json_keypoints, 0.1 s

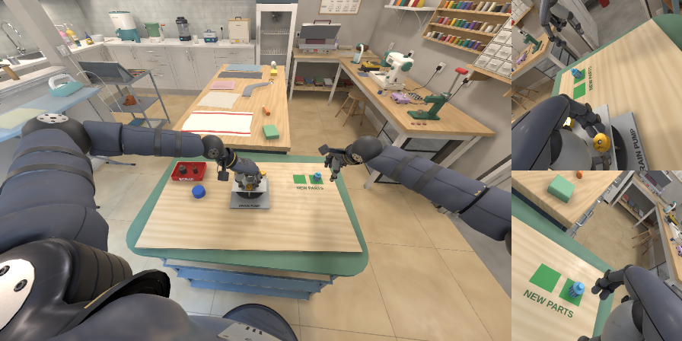R 667 -67 163, 0 0 -100, 97 26 0, 59, tips 14 9 124, 24 84 126, 6 83 125, -10 40 66, -21 39 59. L 500 212 136, 0 0 -100, -60 80 0, 28, tips 15 -26 124, 24 -68 125, 7 -68 125, -10 -40 66, -21 -39 60. Base. Head 22 46. Camera 125 30 646, 65 26 -72, 38 -93 0
{"right": {"points": [666.9, -67.4, 282.6, 628.5, -77.5, 162.6, 705.0, -56.8, 162.5], "thumb": [14.5, 9.5, 124.5], "index": [23.7, 84.0, 125.7], "middle": [6.3, 83.3, 125.4], "ring": [-9.8, 40.4, 65.9], "little": [-21.1, 39.3, 59.2]}, "left": {"points": [500.0, 211.3, 255.8, 485.7, 230.8, 135.9, 514.2, 192.8, 135.7], "thumb": [14.8, -25.7, 124.0], "index": [23.5, -68.2, 125.2], "middle": [6.7, -68.3, 125.0], "ring": [-9.7, -40.4, 66.2], "little": [-21.5, -39.0, 59.6]}, "base": [0.0, 0.0, 0.000], "head": [0.385, 0.799]}

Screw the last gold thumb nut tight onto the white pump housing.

{"right": {"points": [666.7, -67.1, 282.7, 628.5, -77.2, 162.8, 704.7, -56.6, 162.7], "thumb": [14.5, 9.4, 124.5], "index": [23.7, 84.2, 125.7], "middle": [6.3, 83.9, 125.5], "ring": [-9.8, 40.4, 66.0], "little": [-20.8, 39.4, 59.3]}, "left": {"points": [499.4, 211.2, 253.5, 481.6, 226.8, 133.5, 517.6, 195.9, 133.5], "thumb": [14.9, -25.5, 124.0], "middle": [6.7, -68.4, 124.9], "ring": [-9.7, -40.4, 66.0], "little": [-21.3, -39.2, 59.7]}}
